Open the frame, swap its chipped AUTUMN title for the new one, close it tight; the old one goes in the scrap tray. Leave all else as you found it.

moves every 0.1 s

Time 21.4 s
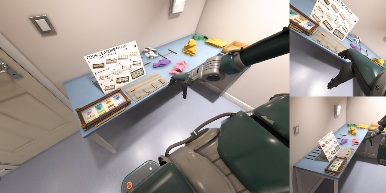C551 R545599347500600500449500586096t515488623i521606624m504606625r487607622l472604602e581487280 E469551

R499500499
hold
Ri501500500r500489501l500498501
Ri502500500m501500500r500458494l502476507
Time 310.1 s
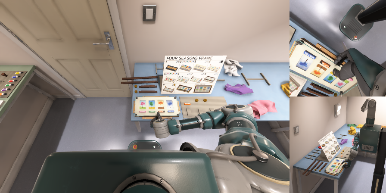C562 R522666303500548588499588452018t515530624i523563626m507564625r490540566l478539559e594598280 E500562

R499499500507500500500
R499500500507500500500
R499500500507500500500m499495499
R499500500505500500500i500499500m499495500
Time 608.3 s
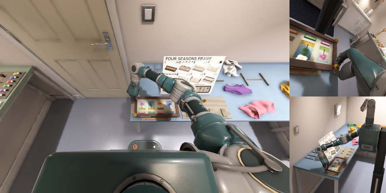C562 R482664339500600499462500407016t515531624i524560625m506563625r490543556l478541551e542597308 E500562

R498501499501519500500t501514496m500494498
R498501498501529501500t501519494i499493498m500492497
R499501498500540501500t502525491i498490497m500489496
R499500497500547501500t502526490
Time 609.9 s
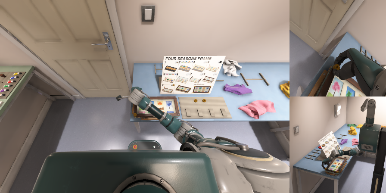C562 R480664338499600499488501599015t515531624i524560625m507564625r490543557l478541551e550629266 E500562

R498499501501542499500t503517494m499490496
R498499500501529499500t503516495
R499499500501516499500
Rt503517495
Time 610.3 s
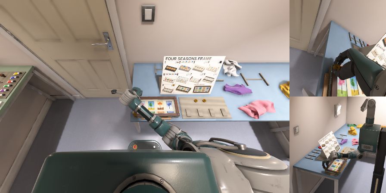C562 R480664339500600500534500594015t515532624i524560625m506564625r490543556l478541551e536631262 E500562

R499499500500502500500
Rt502513496i499496499m500492497
R499499500500500500500t502510497i499497499m500494497
R499499499500498500500t501504499i500499500m500497499
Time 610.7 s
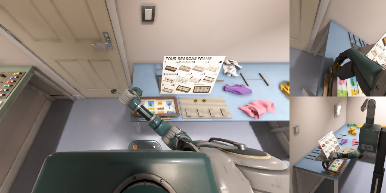C562 R480664339500600500534501594016t515531624i524560625m506564625r490543556l478541551e535631262 E500562

R499499499500496500500t500500499i501500500m500501500
R499499499501487500500t500499500i500501500e516499504
R499499498501477500500t500499500i500502500m500502500
R501500498500465499500t500498500i500503500m500502500
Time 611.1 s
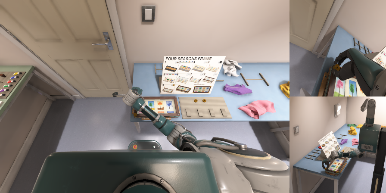C562 R480664338500600500509500600019t515529624i524562625m506566625r490543556l478541551e542630263 E500562

R501500498500454499500t500495500i500505500m500505500r500500501e551490517
R501500498500448500500i500506500m500505500r500500503l501498503
R501500498500446500500m500502500r500498505l501498505
R501500498500446500500m500499500r501496505l500499504
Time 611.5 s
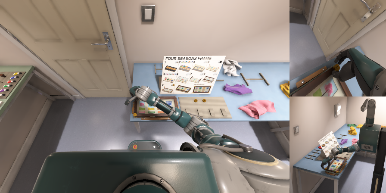C562 R480664338501600500437500577029t515525624i524568625m506570625r490542560l479539555e563623273 E500562

R501500498499447500500i500501500r500498505l500500502
R502500500499449500500r500499505l500500502
R502500501500450501500
R501500501500451501500i500501500e492478531
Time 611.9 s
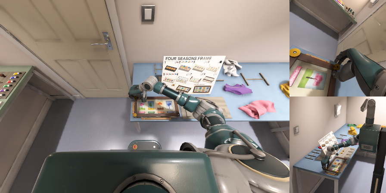C562 R481664338501600501401500512029t515524624i524568625m506569625r490540565l478539557e572609289 E500562

R500499501499450500500l501500502
R500499500499448499500
R500499501500447500500
R499500500499447500500l500500501
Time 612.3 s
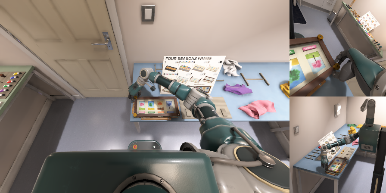C562 R482664339499600501420500439029t515524624i524569625m506569625r490540566l479539559e560602301 E500562

R499499501499447499500
R499499501500446499500
R499499500500446499500
R498499499500446498500e447476513
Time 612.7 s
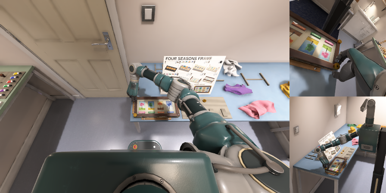C562 R482664339498600500488500401029t515524624i524569625m506569625r490540566l478539559e539595310 E500562

R498499500500446498500
R499499501500454498500e462482503
R499499499500467498500
R500499499500480499500
